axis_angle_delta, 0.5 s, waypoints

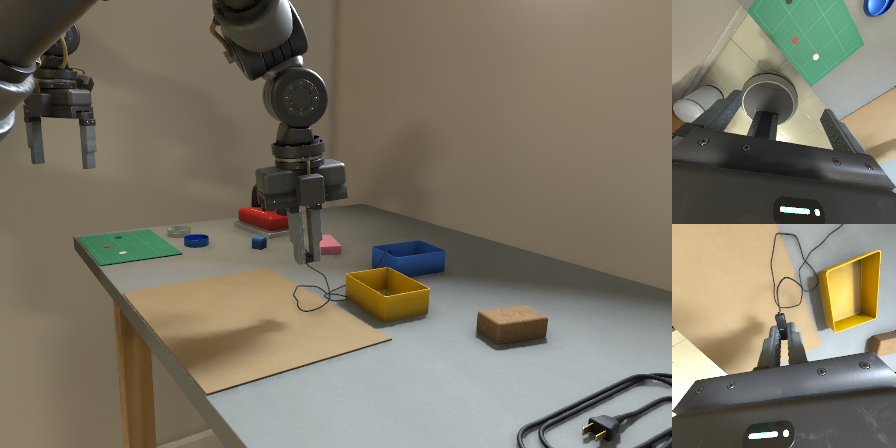R 390 -547 945, 9 -6 -99, 68 -72 11, 11. L 454 -41 1033, 0 0 -100, 0 -100 0, 110. Camera -254 -838 1153, 91 35 -23, 37 -93 3

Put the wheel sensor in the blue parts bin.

right position: 15.0 -3.2 -0.1; rotation: -0.20 -0.03 0.98 40.2; gripper: 0.8
left position: 0.1 0.1 0.0; rotation: -0.32 0.94 0.13 0.1
